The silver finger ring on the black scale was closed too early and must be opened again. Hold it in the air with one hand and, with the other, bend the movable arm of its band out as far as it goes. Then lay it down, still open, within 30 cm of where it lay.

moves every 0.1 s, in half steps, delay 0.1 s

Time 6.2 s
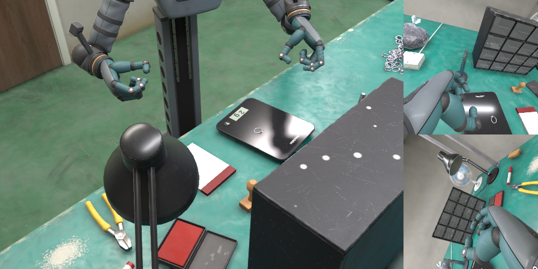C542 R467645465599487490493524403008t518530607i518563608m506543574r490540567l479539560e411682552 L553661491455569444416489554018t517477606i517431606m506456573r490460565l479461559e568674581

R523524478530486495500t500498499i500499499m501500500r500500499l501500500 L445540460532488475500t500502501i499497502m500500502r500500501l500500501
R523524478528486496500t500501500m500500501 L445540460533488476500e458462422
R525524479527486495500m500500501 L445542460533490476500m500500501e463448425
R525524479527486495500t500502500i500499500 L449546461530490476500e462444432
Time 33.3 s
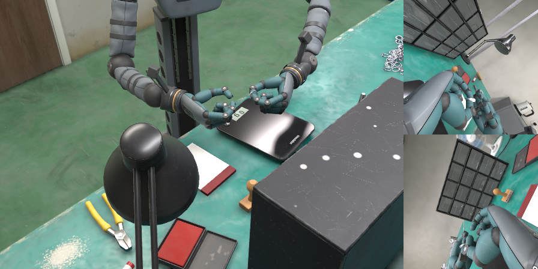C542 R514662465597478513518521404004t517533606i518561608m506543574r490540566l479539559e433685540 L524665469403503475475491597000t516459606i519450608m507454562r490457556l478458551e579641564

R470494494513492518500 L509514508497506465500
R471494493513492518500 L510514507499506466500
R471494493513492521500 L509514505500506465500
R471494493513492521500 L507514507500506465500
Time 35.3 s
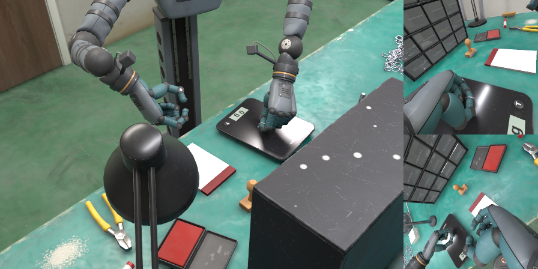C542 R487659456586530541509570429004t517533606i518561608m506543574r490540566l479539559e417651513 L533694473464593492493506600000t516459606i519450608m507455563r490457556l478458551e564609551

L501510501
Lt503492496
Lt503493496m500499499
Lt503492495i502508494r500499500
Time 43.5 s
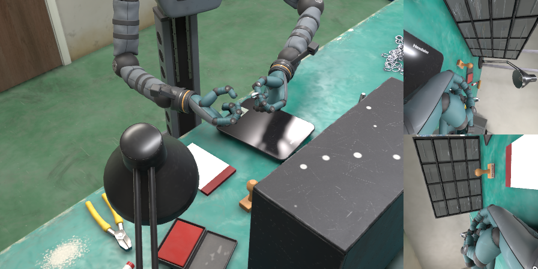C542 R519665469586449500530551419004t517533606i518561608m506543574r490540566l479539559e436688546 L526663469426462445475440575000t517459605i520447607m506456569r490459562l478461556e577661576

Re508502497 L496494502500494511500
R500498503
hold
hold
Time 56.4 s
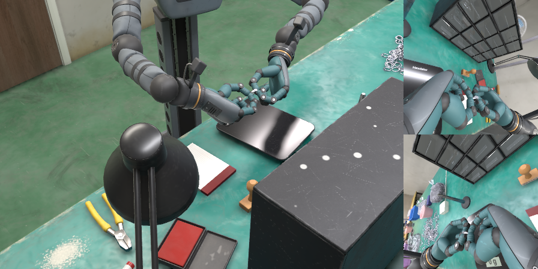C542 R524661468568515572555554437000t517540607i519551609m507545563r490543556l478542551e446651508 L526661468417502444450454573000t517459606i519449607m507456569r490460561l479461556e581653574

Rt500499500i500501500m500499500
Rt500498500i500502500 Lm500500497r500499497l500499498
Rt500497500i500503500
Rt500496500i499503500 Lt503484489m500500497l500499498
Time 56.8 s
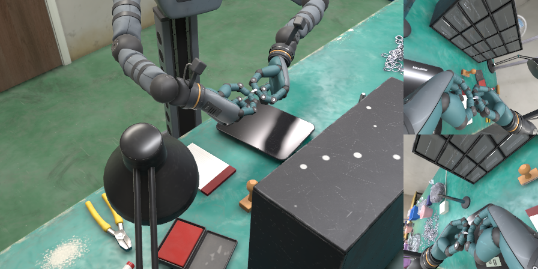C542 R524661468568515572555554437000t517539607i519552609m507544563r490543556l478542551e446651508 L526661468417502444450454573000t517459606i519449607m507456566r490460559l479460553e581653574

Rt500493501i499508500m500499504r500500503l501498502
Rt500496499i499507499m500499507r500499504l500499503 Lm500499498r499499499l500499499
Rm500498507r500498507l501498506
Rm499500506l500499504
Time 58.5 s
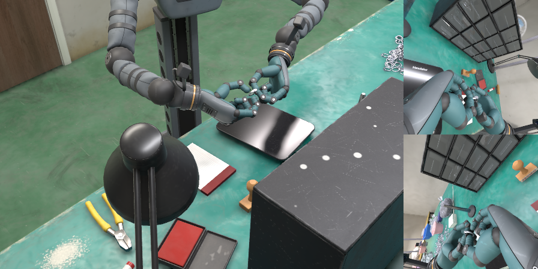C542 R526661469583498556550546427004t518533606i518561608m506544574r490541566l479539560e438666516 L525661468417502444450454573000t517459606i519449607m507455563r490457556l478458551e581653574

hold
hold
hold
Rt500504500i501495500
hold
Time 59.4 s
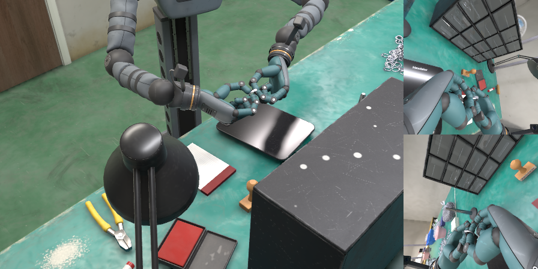C542 R526661469585495553549545425000t518537606i519556608m506544574r490541566l479539560e437668518 L525661468417502444450454573000t517459606i519449607m507455563r490457556l478458551e581653574

Rt500502500
Rt500504500
Rt500504500i500499500
Rt500502498i500497498
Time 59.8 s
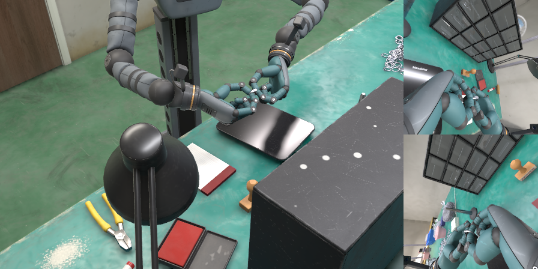C542 R526661469585495553549545425000t518539606i519552608m506544574r490541566l479539560e437668518 L525661468417502444450454573000t517459606i519449607m507455563r490457556l478458551e581653574

Rt501508495i502491494m500500497r500500497l500501498
Rt502513490i503485489l501500497
Rt503515490i504485489m500500497l501501497
Rt503517489i504485489m500500497r500500497l501501497
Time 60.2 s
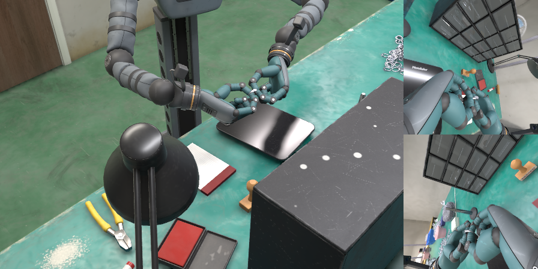C542 R527661469585495553549545425000t518540606i520550607m506544572r490541564l479539557e437668518 L525661468417502444450454573000t517459606i519449607m507455563r490457556l478458551e581653574

Rm500500497
Ri504485489m500500497r500500497l500500498 L499500504500502500500
R496498502i504484488m500500497r500500497l500500498 L499500504500506503500
R496498502499498501500t503517488m500500497l500500498 L502500504499508504500
R496498499t503518488m500500497r500500497l500501498 L500500503499510504500
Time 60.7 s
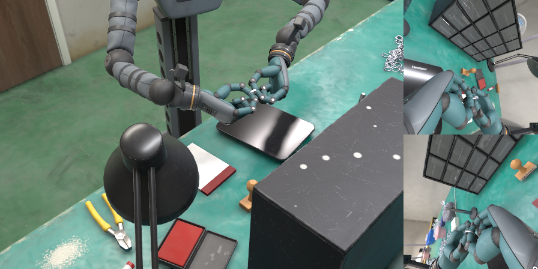C542 R526661469585495553549545425000t518540606i519550607m507544568r491541560l479540554e437668518 L525661468416501446452453574000t517459606i519449607m507455563r490457556l478458551e581652573

R496498499499500501500m500500497l500501498 L499500504500510503500
R496498499499500501500r499501498 L499500504500508503500
Ri504484487m500501498l500501499 L487500505499510504500
R494498500499498501500l500501499 L487500505499512504500
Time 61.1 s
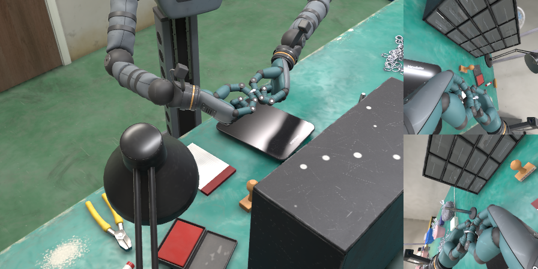C542 R526661469584497554549545425000t518541607i519550608m507544564r490541558l479541552e437667517 L525661469412498452459452578000t517459606i519449607m507455563r490457556l478458551e583645572

R494498500497498503500r500501499 L506498503499506504500
R497498500495496506500t503517489i504485488 L517496499497506503500t503487492i502512493l501501501
R494500497493496507500t502515490i503486489r500501499 L512500505501510501500t503489493i502511494m500500501r500500501
R490500496493496507500t503517489i504485488r500501499 L507500507503508500500
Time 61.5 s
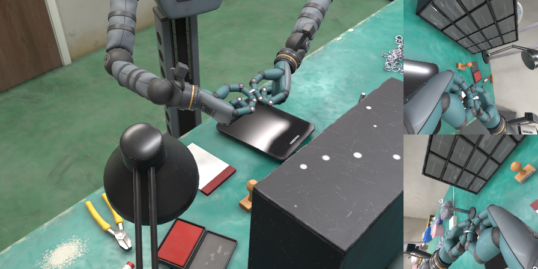C542 R526661469583500555550544425000t517541607i519550608m507545563r490542556l478542551e437666516 L525661468409495458466452581000t516459606i519449608m507455563r490457556l478458551e582627565

R487500496493496510500t503518487i504484486 L506500505504506498500t503492494i501507495m500501503r500500502l500501502
R487502493493496510500 Lt503495496i500504497m500501503r500501503
R487502493495496509500t503519486i504483485 L507500507503502497500t503496497i500503498m500501504r500501503l501501503
hold
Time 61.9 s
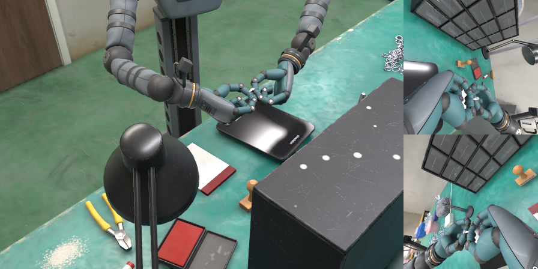C542 R525662469581508559550543425000t517541607i519550608m507545563r490543556l478542551e438663514 L525661469407496464470451582000t516459607i520449609m507456565r490458558l478459553e580620562

R487500493497502503500 Li501503497m500500503r500501503l501501503
Lt501497498i502507494
Lm500500502
R493500496500500500500 L506504505500500500500
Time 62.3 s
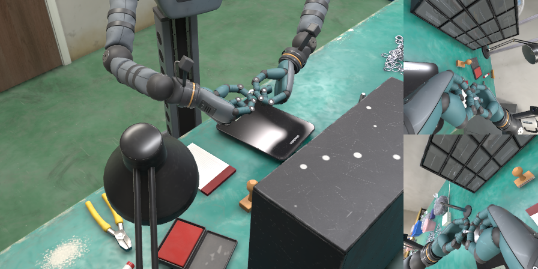C542 R525662469580511559550544425000t517542607i519550608m507545563r490543556l478542551e437662514 L525660469407497464470450582000t518457605i519446611m507456569r490459562l479461556e579619562

R493500496500496500500 L507502504500506503500
R494500495500492497500 L506502503500512503500
R496500493500490497500 L506504503500514503500
R494500495500492497500 L506504505503512503500t500499500i500506495m500500499
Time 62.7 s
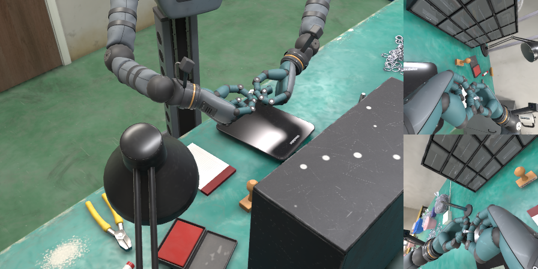C542 R525662468578510562553543427000t517542607i519550608m507545563r490543556l478542551e439661513 L525660469405495469475450583000t518457605i520446611m507456570r490459562l479461556e577617560

R494500497499496499500 L504502507501508501500r500499499l500499499
hold
Lt500498499i500509493
R491500497 Lm500500501r500500501l500500501
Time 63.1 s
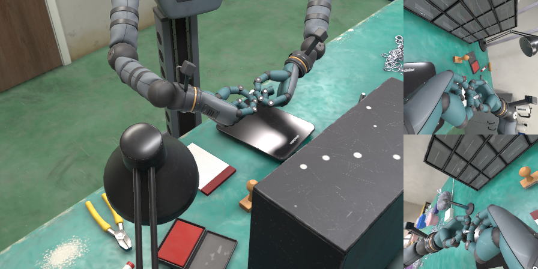C542 R525662468575510566557542429000t517541607i519550608m507545563r490543556l478542551e442660512 L525660469403494475482450585000t518457606i520445612m507456569r490459561l479460556e575617558

R491500497499500501500 Lr500501501
R491498495492494509500 L503504506500500503500t500500499i502507495m499500500r500501500l501500500
R493498493486488517500 L506506505499500504500r500500499
R493498493484486520500 L507506507496502504500m500500499
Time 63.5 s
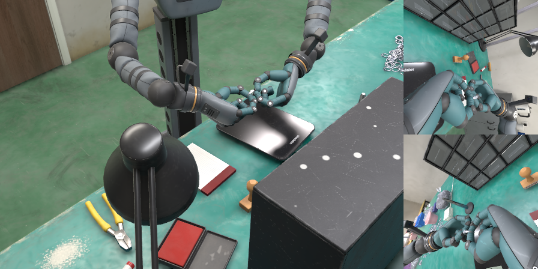C542 R525662468573513567558542430000t517541607i519550608m507545563r490543556l478542551e442658511 L525660469403493476482450585000t518457605i518445611m507456570r490459562l478460556e575617558

R491500495481486520500 L506504508496502504500t500498499i501509493
R490500493481484520500 L504502507497500506500t500497499
R490498493482486519500 L504504507499500504500t501497499i502511492
R488498495489494512500 Lt501497499
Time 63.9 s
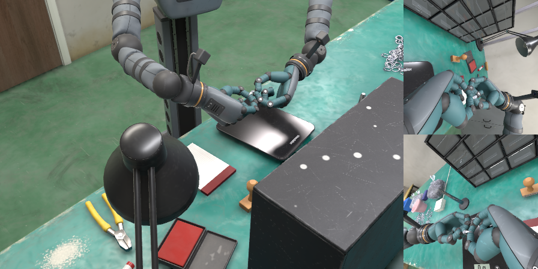C542 R524663468560533573560541432000t518541607i519550608m507545563r490543556l478542551e447649507 L525660469403488477485452586000t517456604i518444612m507456569r490459561l479460556e575620558

L504504507500500500500t501500500i502510493m500500497r500499498l500500498
Rt500501499i500501499m500500501r500500501l500500501 Lt500501501i500506495m500499498
R499498504m500499505r500499504l501498504 Lm500500499r500500499l500500499
Rt501505497i501497497m500499507r500498506l501498505 Lt500499500
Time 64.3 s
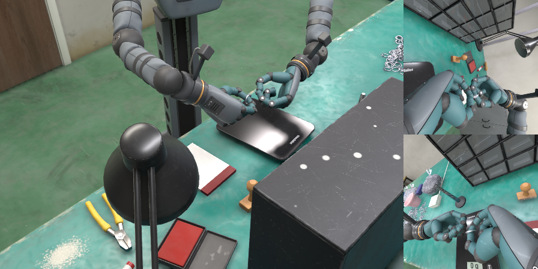C542 R523663466557539573560541431000t517541607i520550608m507545563r490543556l478542551e448646506 L526660470403487477486452587000t518458605i519447610m507456567r490458560l479460554e576620558

Rt503517488i503485489m500499504r500499503l501499503 Lm500500501
R502500507t503518487i503484488m500501499r500500499l500501499
Rt503516489i503486490m500500497l500500498 L496500504
Rt503515491i503487491m500500497r500501497l500500498 Ll500500501
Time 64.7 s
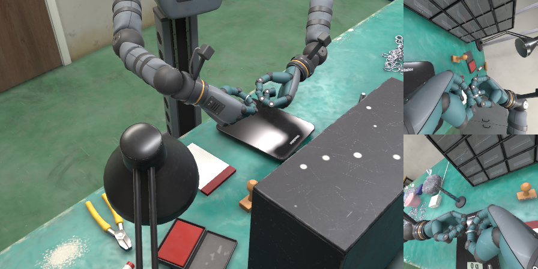C542 R523663467557539573560541431000t517542607i520551608m507544568r490541560l479540555e448646506 L526661470403487477486452587000t518458605i519447609m507456567r490459560l479460554e576621558

Rt503515490m500500498l500500499
Rm500501498l500501499 Lt500499500i501504497
hold
hold
hold
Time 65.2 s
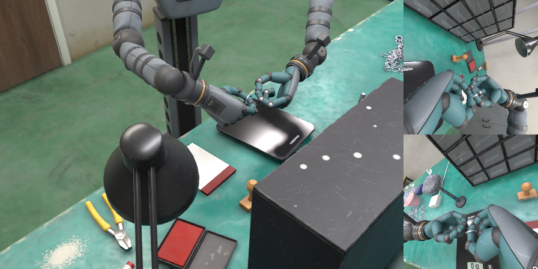C542 R523663467557539573560541431000t517542607i519551608m507545564r490542557l478541552e448646506 L526661470403487477486452587000t518458605i519447610m507456568r490459560l478460555e576621558

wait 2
Rt503513491i503488492m500500499r499501499l500500499 Lt500499500
Rt502509493i502492494m500500497r499501498l500501498 Lt500499500i501503497
Rt501505496i501496497r500501498 Lt501500500
Rt501501498i501500499m500501497r500501498l500501498 Lt501500500
Rt501501498m500500501r500500501l501500501 Lt500500501
Rt501501499m500499504r500499502l501499502 Lt499500500
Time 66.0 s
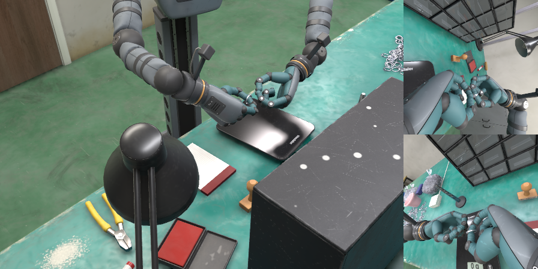C542 R523663467557539573560541431000t517541606i520552607m507545561r490543555l478543550e448646506 L526661470403487477486452587000t518458605i519447609m507456568r490459560l478460555e576621558

Rm500499505r500498504l501498503
Rm500499504l501498503
Rm500500503r500499502
R499498504499500501500r500500501 L500500503
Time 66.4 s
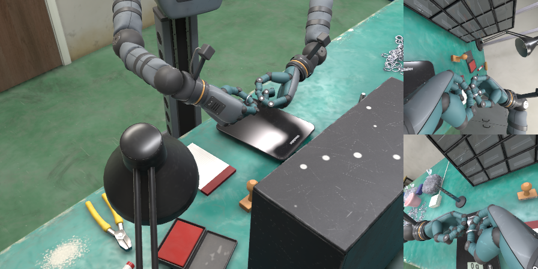C542 R523663467557539573560541431000t517541606i520552607m507544566r490542559l479540553e448646506 L526661470403487477486452587000t517458604i519447609m507456568r490459560l478460555e576621558

R502502507489500506500r500500501l500500501 L512498508498496496500t500501501i500501499m500500502r500500501
R503506508478500512500 L526498516495492490500t500505501i499496499m500500504r500500502l501501502
R505510510471498517500 L540496524494488486500t500509502i499492499m499500506r499500504l501502503
R506510511468498517500 L548496528495486482500i499492500m499500502
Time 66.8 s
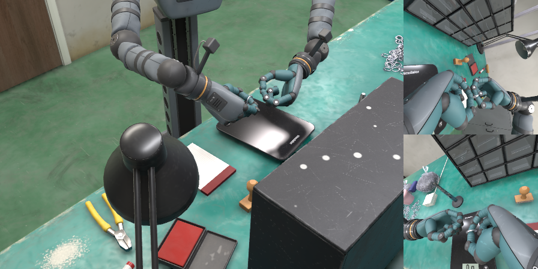C542 R524665467554551568557537427000t517541606i520552607m507544567r490541560l478540554e446647506 L530661472404492473480454587000t517461605i519445608m507456570r490459561l479460556e578620561

R506510511469500515500 L551496528494484480500m500500502r500500502l500500502
R505512510469500515500 L551496528494484480500m500500502r500500502
R505512510468500517500 L551498528494484480500m500500502l500500501e532512551
R505510510468500517500t500503499i500498499m500500501 L549496527494484480500l500500501
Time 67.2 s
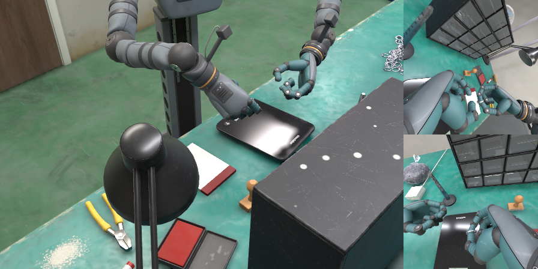C542 R525668468545572553554525420000t517541606i520552607m507544567r490541560l478540555e443648507 L542661477408504462463462585005t517467606i518439608m506456574r490459565l479461559e586618572

R505510510471500517500t501510494i501491494 L548500528494484480500r500501501
R507512510471500517500t503516490i503486490m500500499r500500499l500500499 L546498527494486480500
R507512510469500515500t503517488i503485489m500500497r500501498l500501498 L542498525494488483500
R505514510469500515500r500501497 L535498521494490486500t500499500
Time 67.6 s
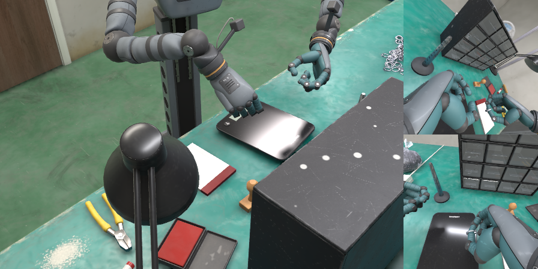C542 R526672469535587534552512415000t517542606i519551607m507544568r490542560l478540554e441648507 L553661482414516451448473581005t517468607i518438608m506456574r490460566l478461559e592622585

R505516510471500517500m500500497l501501498 L520500513497492492500
R505516510471500517500m500501497r500501498l500501498
R507518510468498517500t504518488i504484489
R509522511468498517500
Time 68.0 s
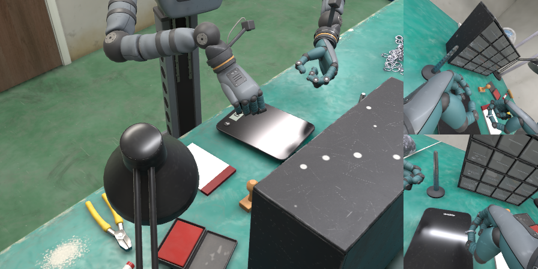C542 R527676470523597512551499414000t517542606i519551607m507545563r490543557l478542551e441648507 L558661484418519447443478579005t517467607i518438608m506456574r490460566l479461559e594625591

R510526512469500515500r500500499e520514505
R512532514471500517500e523520508
R513540512478500512500
R516548512486500506500
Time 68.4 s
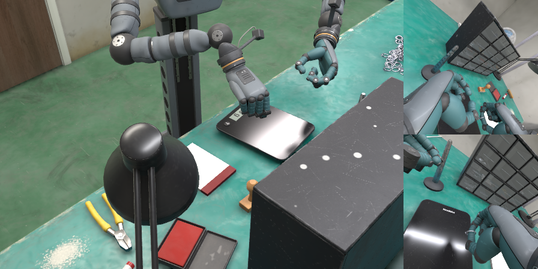C542 R530683472511599490553485416000t517542606i519551607m507545563r490543556l478542551e445651508 L558661484418519447443478579005t517467607i518438608m506456574r490460566l479461559e594625591

R513546509
R510534507
R504518504500500500500
hold
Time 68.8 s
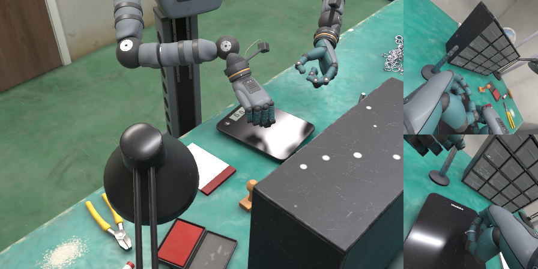C542 R533692473509599486553483417000t517542606i519551607m507545563r490543556l478542551e448655510 L558661484418519447444478579005t517467607i518438608m506456574r490460566l479461559e594625591

hold
hold
hold
R497500500
R494500497 L494498500
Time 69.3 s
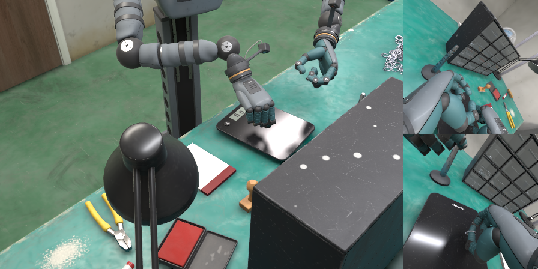C542 R533692473509599486553483417000t517542606i519551607m507545563r490543556l478542551e448655510 L558661484418519447444478579005t517467607i518438608m506456574r490460566l479461559e594625591

R494498497
hold
hold
hold
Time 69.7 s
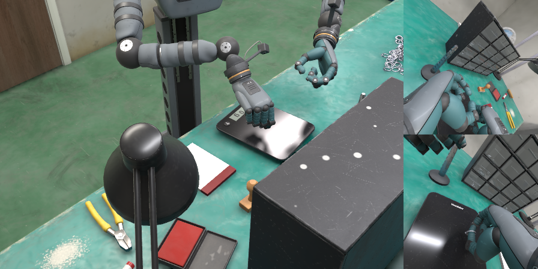C542 R533692472509599486553483417000t517542606i519551607m507545563r490543556l478542551e448655510 L557661484418519447444478579005t517467607i518438608m506456574r490460566l479461559e594625591

R499508501506500505500
R499516501512500508500
R499516501513500507500
R497510500512500505500
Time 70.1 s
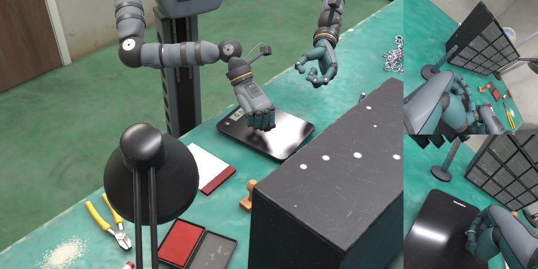C542 R533694473505599491553490416000t517542606i519551607m507545563r490543556l478542551e450654510 L557661484418519447444478579005t517467607i518438608m506456574r490460566l479461559e594625591

R497504500507500504500
hold
hold
R497500503
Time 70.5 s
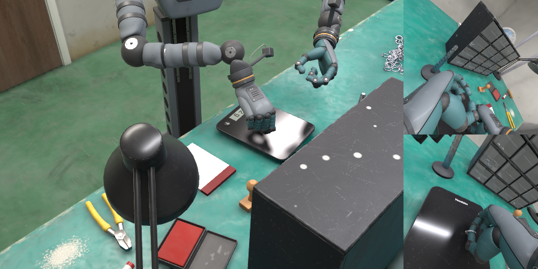C542 R533695473503600496553495416000t517542606i519551607m507545563r490543556l478542551e451653509 L557661484418519447444478579005t517467607i518438608m506456574r490460566l479461559e594625591

Rt504517488
Rt503512492i503489493m500500502r500499502l501499501
Rt501502497i500499498m499499507r500499504l501499503
Rt501495500i499506500r500497507l501497506
Rt500494500i499507501r500498508l501498507
Rm500500502l500499505
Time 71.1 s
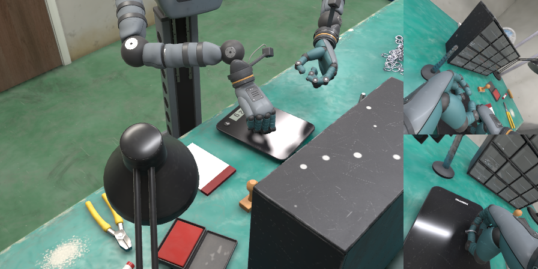C542 R533696473503600496553495416000t517541605i519553607m506544568r490541560l479540554e451654510 L557661484418519447444478579005t517467607i518438608m506456574r490460566l479461559e594625591

Rm500500502
Rm500500502l500500501
Rt501500500m500500502
R497498500m500500502
R497496500m500500502
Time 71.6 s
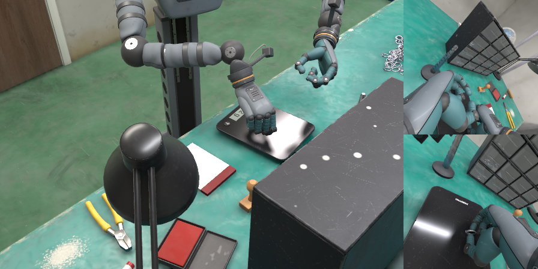C542 R533696473503600496553495416000t517536606i518558608m506544572r490540566l479539559e451654510 L557661484418519447444478579005t517467607i518438608m506456574r490460566l479461559e594625591

R499494501m500500502
R499492501
R499490501
R497490503m500500501
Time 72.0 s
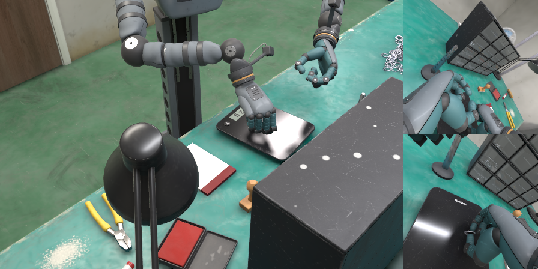C542 R533694473503600496553495416000t518536606i518559608m506544574r490540566l479539559e451653509 L557661484418519447444478579005t517467607i518438608m506456574r490460566l479461559e594625591

R497490503
R497490500
hold
hold
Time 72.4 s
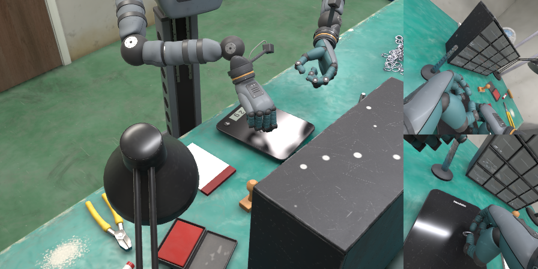C542 R533693473503600496553495416000t518536606i518559608m506544574r490540566l479539559e451652509 L557661484418519447444478579005t517467607i518438608m506456574r490460566l479461559e594625591

hold
R499498501499484501500t500504501i501495500
R500498500499470501500
R499498499500478500500t500503500
Rt500504499i500497499
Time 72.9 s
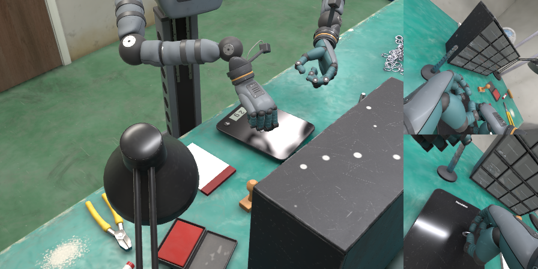C542 R533692472502600495563495422000t518539607i519555609m506544574r490540566l479539559e450651508 L557661484418519447444478579005t517467607i518438608m506456574r490460566l479461559e594625591

Rt500500499i500499499
Rt501506496i501493496m500500498r500500499l500500499
Rt502511492i503487491m500500497r500500497l501500498
Rt502516489i503484489m500500497l501500497
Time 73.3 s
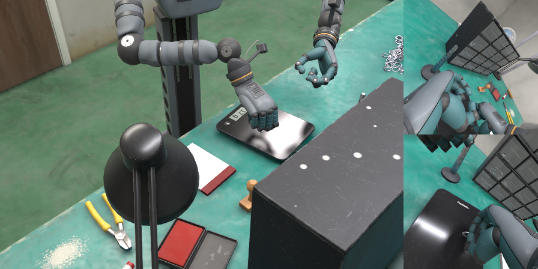C542 R533692472503600496565495424000t518540606i519553608m506544574r490540566l479539559e450651508 L557661484418519447444478579005t517467607i518438608m506456574r490460566l479461559e594625591

Rt502515491i503486490m500500497r500500497
Rt502516490i503485489m500500497r500500497l501500497
R497502503m500500497r500500497
Ri503484489m500500497r500500497l500500498
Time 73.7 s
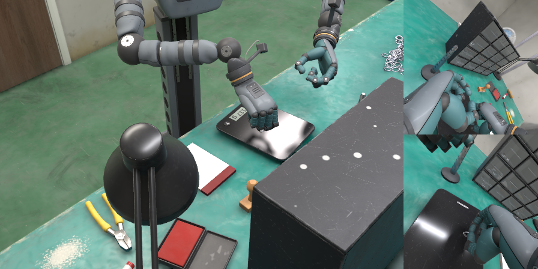C542 R533692472503600496565495424000t518541606i519553608m506544570r490540562l479539556e450651508 L557661484418519447444478579005t517467607i518438608m506456574r490460566l479461559e594625591

Rm500500497r500500497l500500498
hold
Rm500500497r500501498l500501498
hold
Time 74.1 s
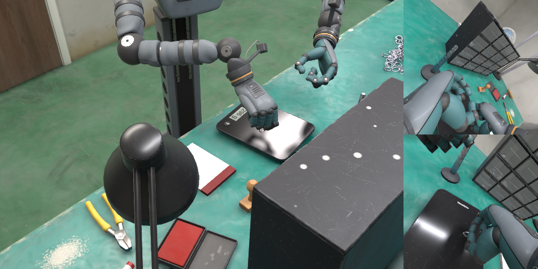C542 R533692472503600496565495424000t518541606i519553608m506544566r491540559l479539553e450651508 L557661484418519447444478579005t517467607i518438608m506456574r490460566l479461559e594625591

R496498502
R496492502m500501498r499501499l500501499
R494474500505502494500
R487454496516506480500
